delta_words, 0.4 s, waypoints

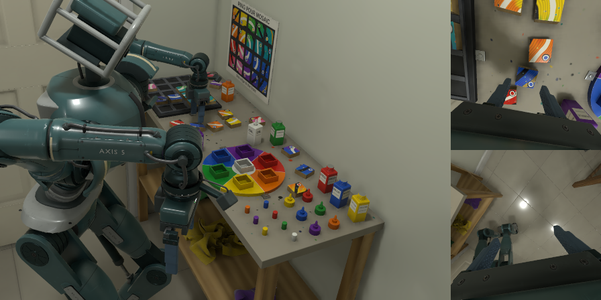R -39 623 661, 0 100 0, -17 0 -99, 110. L -45 860 1610, 0 100 1, 41 1 -91, 60. Base. Camera 923, 4 53 85, 100 -7 0

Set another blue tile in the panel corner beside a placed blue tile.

R right 0 L down 40 cw 1 B500500500
